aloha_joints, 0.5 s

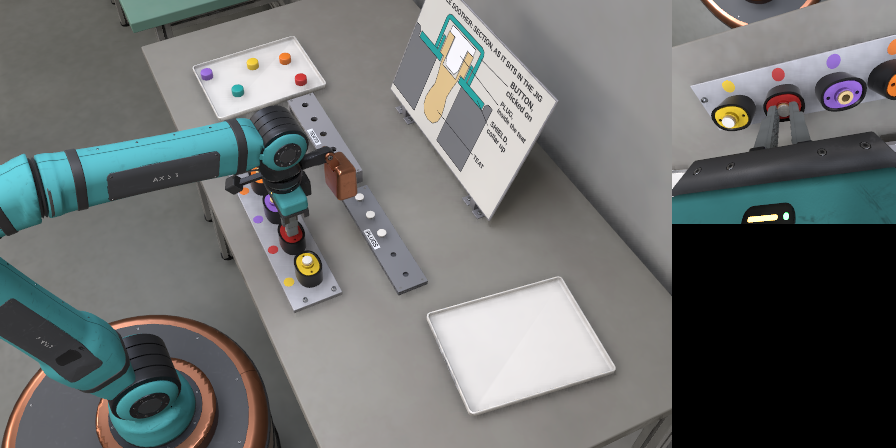R joints -19 -23 125 0 78 3, 400 116 915, 1 0 -100, -28 96 0, 16. Camera 407 -778 2003, 6 63 -78, 99 -13 -4
[-0.330, -0.402, 2.176, -0.001, 1.359, 0.047, 0.15]

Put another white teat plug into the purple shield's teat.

[-0.328, -0.399, 2.170, -0.001, 1.363, 0.045, 0.27]
